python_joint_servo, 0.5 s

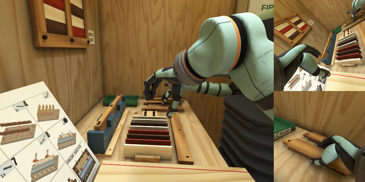R joints -8 22 8 110 10 -85 126, 383 -475 18, 53 0 -85, 0 -100 0, 36, tips 13 14 104, 18 64 105, 3 61 105. L joints 17 37 4 124 95 -91 10, 432 205 226, 22 -26 -94, -60 72 -34, 59, tips 12 -4 105, 17 -75 106, 4 -75 105. Torso joints 316. Base. Camera 451 593 353, 9 -97 -24, -100 -9 -1
right.servo_j([-0.147, 0.382, 0.141, 1.922, 0.178, -1.483, 2.204])
right.gripper.move(0.036)
right.move_thumb(0.013, 0.014, 0.104)
right.move_index(0.018, 0.064, 0.105)
right.move_middle(0.003, 0.061, 0.105)
left.servo_j([0.295, 0.647, 0.063, 2.164, 1.655, -1.585, 0.169])
left.gripper.move(0.059)
left.move_thumb(0.012, -0.004, 0.105)
left.move_index(0.017, -0.075, 0.106)
left.move_middle(0.004, -0.075, 0.105)
torso.move(0.316)
base.move(0.000, 0.000, 0.000)

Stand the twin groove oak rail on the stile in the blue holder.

right.servo_j([-0.082, 0.347, 0.210, 2.080, 0.300, -1.730, 2.167])
right.gripper.move(0.021)
right.move_thumb(0.014, 0.034, 0.100)
right.move_index(0.017, 0.047, 0.101)
right.move_middle(0.003, 0.055, 0.104)
left.servo_j([0.294, 0.646, 0.063, 2.162, 1.654, -1.584, 0.166])
